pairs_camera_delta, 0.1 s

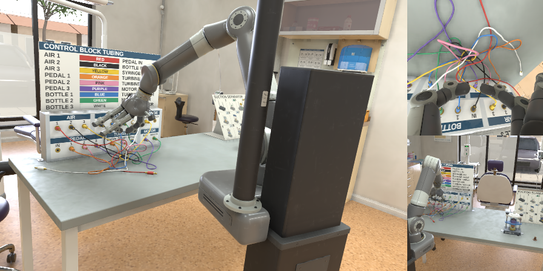R -334 -15 1211, -52 79 33, -55 -1 -84, 19, tips 0 -22 158, 30 125 157, 0 20 160, -30 125 157. Base. Camera 1283, 10 -97 -24

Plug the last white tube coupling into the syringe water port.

position x=-42 y=+12 z=-38 rotation rx=+0.8 ry=-2.7 rz=-1.2 grip=-1 thumb thumb_x=+0 thumb_y=+0 thumb_z=+0 index index_x=+0 index_y=+0 index_z=+0 middle middle_x=+0 middle_y=+0 middle_z=+0 ring ring_x=+0 ring_y=+0 ring_z=+0 | base forward=+0 left=+0 turn_left=+0.0
